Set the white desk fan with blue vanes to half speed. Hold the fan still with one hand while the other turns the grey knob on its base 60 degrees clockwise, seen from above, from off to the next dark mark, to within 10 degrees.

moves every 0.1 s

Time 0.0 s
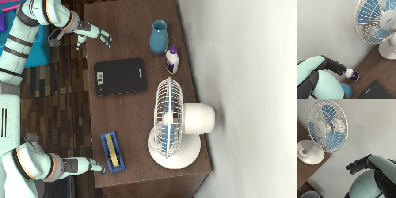C565 R457722302500600500599500513081t513490603i518589604m503590605e424712233 L456727406500600500401500487081t513510603i518411604m503410605e396732444

R499499499 L499498499m500501500
R502501499502500500500t500506501i500494501m500494500 L498502497501501500500t500494501i500506501m500506500
R507506500504500501500t500511501i500489501m500488500 L497508493502503499500t500489501i500511501m500512500
R517516500509499502500t500511501i500487501m500488500 L497517487504506498500t500488501i500513501m500512500
R528526500515499503500t500505500i500496500m500495500 L498529479507509497500t500488500i500511500m500512500
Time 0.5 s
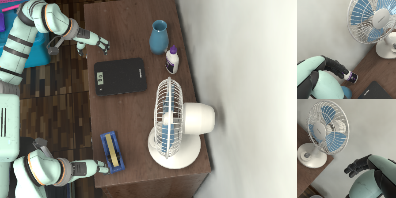C565 R463728303497599510599501514065t513500605i518577606m503578605e427716231 L456733402502600505400503494063t513499605i518423606m504423605e396734445

R535532499518499503500t500504500i500496500m500495500 L499535473508511497500t500494500i500503500m500501500
R536533500518498503500t500504500i500498500m500498500 L499535472508512497500t501481499i500511500m500506500
R535532501518499503500t500515500i500490500m500494500 L501535472508512497500t500498500i500500499m500501500
R535533502519499503500t500503500i500499500m500499500 L503535472508512497500t500488499i500508500m500507500
R535534503519498503500t500498500 L505533471508511497500t499506500i500497500m500501500
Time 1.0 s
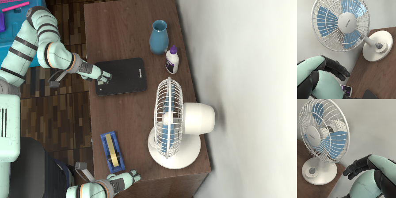C565 R483747305490590543598503518051t513509605i518572606m503574605e434735221 L458754387511597520402508517042t513485604i518432605m504429605e401740446

R536534503519499503500 L508533470508511497500
R536534504519499503500 L511532470508512497500
R535535505519499503500 L514530471508512497500t500504500e533524484
R534535507519499503500 L517529471509512497500
R534534509519499503500 L519528471508512497500
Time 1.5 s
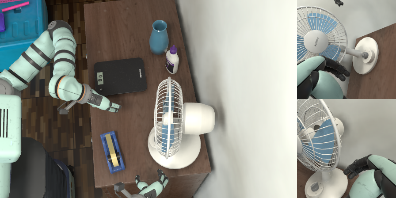C565 R503766309482568571598503522057t513504605i518574606m503575605e440753219 L467772371522592533409508540052t512493605i518428606m504429605e418750437

R534534511519499503500 L521526472508512496500
R533535513519499503500 L524525474508511496500
R531534517519499504500 L527523475508511496500
R530534521518500504500 L529522476509512496500
R527533526518500503500 L530522479508512496500
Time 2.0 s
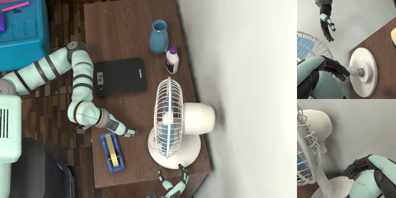C565 R521784319476539589597502525057t513504605i518574606m503575605e449777229 L482786356536584541420505560052t512493605i518428606m504429605e432764424

R523531531519500503500 L532522481508512496500
R517526534518500503500 L531520485508511496500
R510521535516500503500 L528518489507510496500
R504513530512500502500 L521513494505508497500
R500507521508500501500 L513508497503505498500
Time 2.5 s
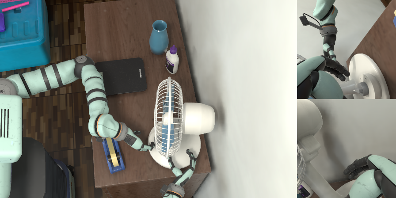C565 R529796335473511596596500527057t513504605i518574606m503575605e452797252 L498796350547576544432500574052t512493605i518428606m504429605e437775416

R498502511504500501500 L507503499502503498500
R497499504
hold
hold
L499499501
hold
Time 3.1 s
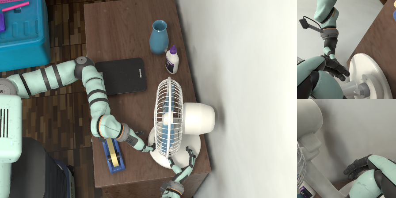C565 R529796337473509596596501527057t513504605i518574606m503575605e452799255 L499797350549575544434500575052t512493605i518428606m504429605e437777415

hold
R498496500e501496504 L498497500
R497495500e501496504
Re501498504
L498498501
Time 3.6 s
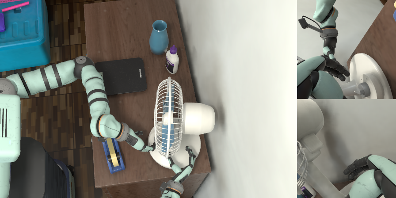C565 R528796337473509596596500527057t513504605i518574606m503575605e452798254 L499797350549575544434500575052t512493605i518428606m504429605e436776415

hold
L499498500
R499498503 L500499500
R500499507 L503500500
R499500515 L507504501
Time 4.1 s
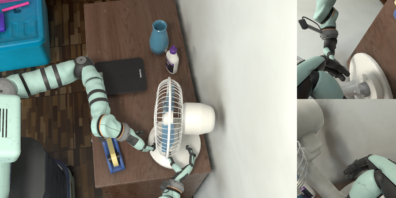C565 R529796339473509596596500527057t513504605i518574606m503575605e453797256 L500797350549575544434500575052t512493605i518428606m504429605e436776415

R498502523500500499500i500501500m500499500 L512508502
R496502526t500505500i500495500m500494500 L514510504
R494500524t500511500i500490500m500488500 L513512505499500500500m500501500
R494499517i500489500m500488500 L510512506t500494500i500505500m500506500
R495499511t500510500i500489500m500488500 L508510506t500488500i500511500m500512500
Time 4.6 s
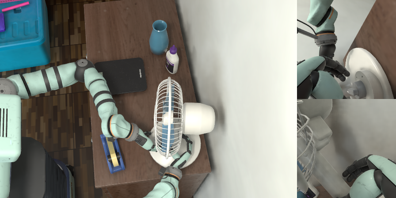C565 R527797351473509596596500527040t513513605i518566606m503565605e453798264 L507804352549576543434500575050t512492605i518429606m504430605e436780414

R496499506t500510500i500494500m500495500 L506507505t500488500i500511500m500512500
Rt500509500i500493500m500495500 L503505503t500489500i500512500m500512500
Rt500502499i500497499m500498499 Lt500490500i500506500m500505500
Rt501509497i500492498m500495498 L499499500t500501500i500504500m500501500
Rt501516495i499488496m500493497 Lt501494498i500505498m500503498
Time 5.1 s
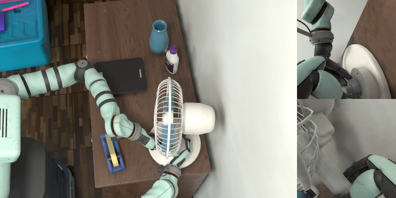C565 R527798352473509596596500527030t513517605i518560605m503560605e453798265 L509807353549576543434500575026t512481605i518441606m504442606e436782415

Rt501517496i499487497m500493498 Lt502487496i500510497m500505498
Rt501518496i499487497m500492498 L499499501t502481494i499513496m500507497
Lm500506498
Rt501518495 Lt502482495i499513496m500507498
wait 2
L499498501500502500500
L499498501500506499500
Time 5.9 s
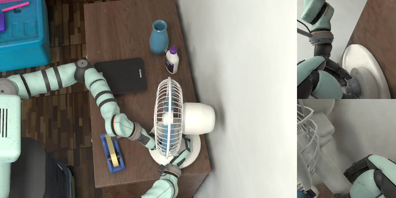C565 R527798353473509596596500527028t513518604i517559605m503559605e453798265 L509807353550576542435500576024t512480604i517442605m503443605e435782415

L498498501500511500500
L498499502500515500500
L498499502500517500500
L498499502500518500500
L498499503500518500500
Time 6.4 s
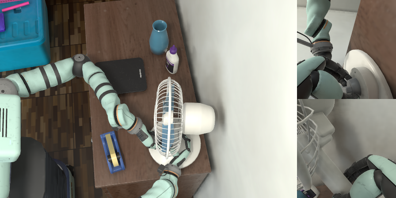C565 R527798353473509596596500527028t513518604i517559605m503559605e453798265 L509807354559576527458500591024t512479604i517442605m503444605e432781422

L498499503500518500500
L499499503500518500500
L499499503500518500500
L499499503500518500500
L499499503500518500500
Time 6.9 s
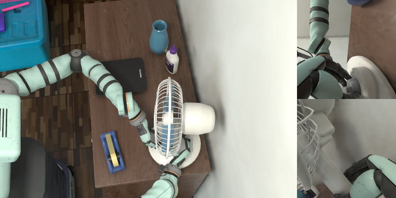C565 R527798353473509596596500527028t513518604i517559605m503559605e453798265 L509807354565576505492500600024t512479604i517442605m503443605e429780426

L499499503500517500500
L500499503500517500500
L500498503500518500500
L500499503500518500500
R498498499 L500499503500515500500
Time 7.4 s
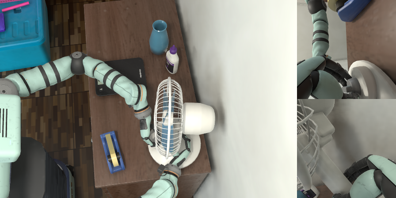C565 R527798353473509596596500527028t513518604i517559606m503559605e453798265 L509807354563576483526500597024t513479604i517442605m503443605e430783424

L499498502500510500500
L499498501500505500500
hold
hold
Lt500483495i500514496m501508497
